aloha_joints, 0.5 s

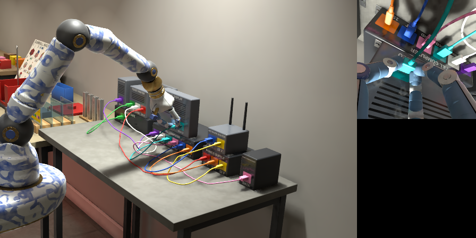R joints 32 26 36 100 -22 28 -80, 644 -25 119, 53 5 -85, -5 100 2, 9, tips 0 -29 145, 3 2 146, -6 2 148. Torso joints 415. Base. Camera -424 -1420 653, 59 75 -28, 80 -60 6
[0.564, 0.447, 0.622, 1.749, -0.384, 0.484, -1.388, 0.07, 0.000, -0.029, 0.145, 0.003, 0.002, 0.146, -0.006, 0.002, 0.148, 0.415, 0.000, 0.000, 0.000]

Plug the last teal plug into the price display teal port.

[0.561, 0.459, 0.620, 1.733, -0.388, 0.487, -1.392, 0.27, 0.000, 0.003, 0.128, -0.034, -0.019, 0.105, 0.035, -0.020, 0.103, 0.415, 0.000, 0.000, 0.000]
